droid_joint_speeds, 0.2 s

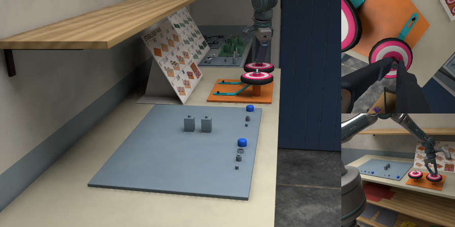R joints 71 59 76 -10 32 119, 248 -688 121, -1 -25 -97, -3 -97 25, 15. Torso joints 320. Base. Camera 818 1022 536, -10 -93 -34, -99 13 -5

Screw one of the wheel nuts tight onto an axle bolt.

[-0.09, 0.07, -0.16, -0.41, 0.30, 1.58, 1.00, 0.000, 0.000, 0.000, 0.00]
